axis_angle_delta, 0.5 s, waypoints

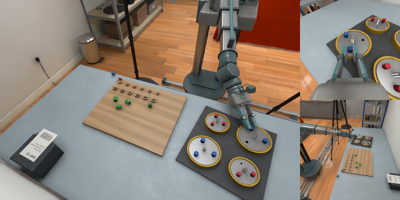R 888 266 40, 70 58 -42, 64 -77 0, 15. Base. Camera 1369 97 633, -58 -32 -75, -41 91 -7

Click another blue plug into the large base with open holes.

rotation: 0.43 -0.80 0.41 0.1; gripper: 3.0
base: 0.0 0.0 0.0
